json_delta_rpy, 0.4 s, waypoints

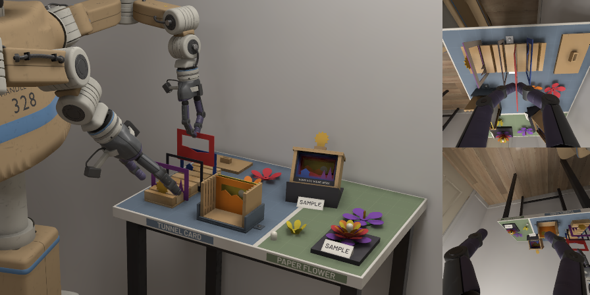R 404 -141 266, 46 44 -77, -77 64 -9, 102, tips 0 -60 146, 0 59 147. L 330 470 162, 15 -5 -99, 31 95 0, 0, tips 0 7 146, 0 -6 146. Base. Camera 784 -1397 807, -19 92 -34, 98 21 3

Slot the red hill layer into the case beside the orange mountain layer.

{"right": {"position": {"x": 0.4, "y": -0.3, "z": -0.2}, "rotation": {"roll": 0.1, "pitch": 0.0, "yaw": 0.0}, "thumb": {"thumb_x": 0.0, "thumb_y": -0.2, "thumb_z": 0.0}, "index": {"index_x": 0.0, "index_y": 0.4, "index_z": -0.1}}, "left": {"position": {"x": 49.3, "y": -57.4, "z": 50.4}, "rotation": {"roll": -0.9, "pitch": -0.6, "yaw": 0.0}, "thumb": {"thumb_x": 0.0, "thumb_y": -10.5, "thumb_z": -4.8}, "index": {"index_x": 0.0, "index_y": 15.2, "index_z": -7.3}}}
